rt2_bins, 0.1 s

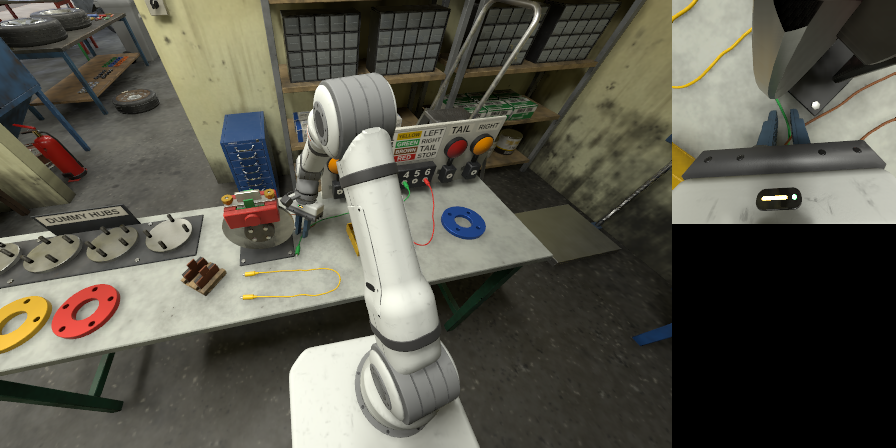R 525 155 24, -26 22 -94, 65 76 0, 18. Base. Head -10 49. Camera 1 136 654, 65 -12 -75, -18 -98 0

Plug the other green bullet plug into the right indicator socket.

0 128 128 126 128 128 128 214 128 128 128 128 128
